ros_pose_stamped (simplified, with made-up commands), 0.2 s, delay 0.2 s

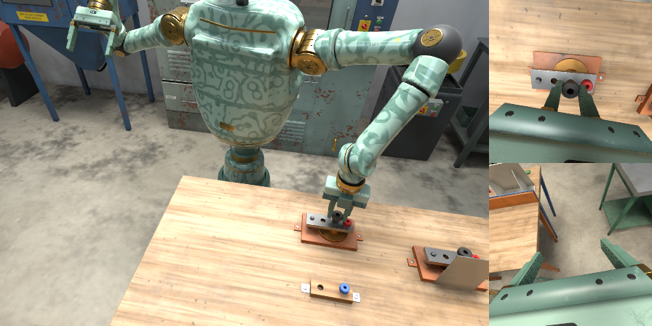R 321 -373 408, 71 19 -68, 33 -94 8, 110. L 297 449 87, -1 -1 -100, -16 99 -1, 31. Base. Camera 912 454 750, -68 -34 -65, -46 89 2
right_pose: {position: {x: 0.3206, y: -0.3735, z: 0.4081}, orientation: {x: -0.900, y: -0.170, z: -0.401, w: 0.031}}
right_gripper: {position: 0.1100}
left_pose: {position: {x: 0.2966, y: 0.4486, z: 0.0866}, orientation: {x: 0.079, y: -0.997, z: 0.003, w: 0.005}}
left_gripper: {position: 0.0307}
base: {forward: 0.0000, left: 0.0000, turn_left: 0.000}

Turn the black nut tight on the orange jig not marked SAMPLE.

right_pose: {position: {x: 0.3205, y: -0.3731, z: 0.4082}, orientation: {x: -0.900, y: -0.170, z: -0.401, w: 0.031}}
left_pose: {position: {x: 0.2948, y: 0.4493, z: 0.0872}, orientation: {x: -0.044, y: -0.999, z: 0.003, w: 0.006}}
left_gripper: {position: 0.0000}
